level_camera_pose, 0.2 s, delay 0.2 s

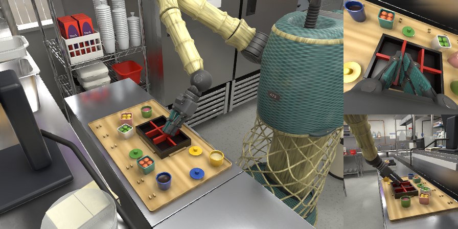R -33 677 861, -56 73 -38, -57 0 82, 7. Base. Camera 739, -2 57 82, 100 4 0
R492669465444573462443500582007 B500500500

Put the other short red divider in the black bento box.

R492671465443573462443499582000
